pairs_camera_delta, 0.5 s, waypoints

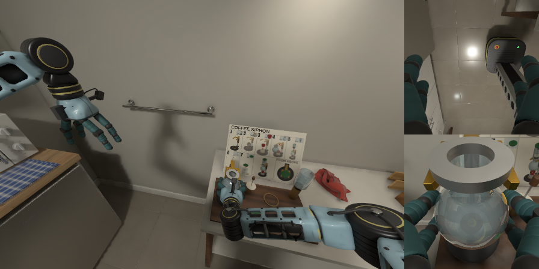R 130 230 617, 18 -15 97, 98 12 -17, 72, tips 19 -44 131, 19 44 131, -19 44 132, -19 -45 132. L -330 15 412, 0 83 56, 98 11 -16, 112, tips 19 66 131, 19 -66 131, -19 -66 131, -19 66 131. Base. Camera 1472, 0 -83 -56

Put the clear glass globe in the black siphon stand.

R: position x=+4 y=-8 z=+14 rotation rx=+0.0 ry=-0.1 rz=+0.0 grip=-15 thumb thumb_x=-1 thumb_y=+19 thumb_z=-1 index index_x=+0 index_y=-31 index_z=-5 middle middle_x=+0 middle_y=-30 middle_z=-4 ring ring_x=+0 ring_y=+31 ring_z=-4 | L: position x=+0 y=+0 z=+0 | base forward=+0 left=+0 turn_left=+0.0
